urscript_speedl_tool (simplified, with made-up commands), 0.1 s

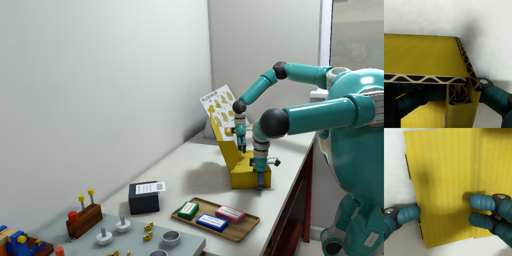R 208 674 1644, -1 99 -15, -5 -15 -99, 53, tips 0 -39 133, 12 30 131, -12 30 130. L 228 694 1287, -7 100 1, -5 0 -100, 4, tips 0 14 127, 12 -7 126, -12 -6 128. Base. Camera 693, -2 30 95, 100 7 0

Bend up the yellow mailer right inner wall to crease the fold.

right: speedl(in_tool([-0.004, 0.039, -0.059, 0.00, 0.00, 0.00]), a=5)
right: rq_move(179)
right: set_thumb([0.000, 0.018, -0.008])
right: set_index([0.000, 0.000, 0.000])
right: set_middle([0.000, 0.000, 0.000])
left: speedl(in_tool([0.000, 0.000, 0.000, 0.00, 0.00, 0.00]), a=5)
left: rq_move(255)
left: set_thumb([0.000, 0.000, 0.000])
left: set_index([0.000, 0.000, 0.000])
left: set_middle([0.000, 0.000, 0.000])
set_base([0.000, 0.000, 0.00])
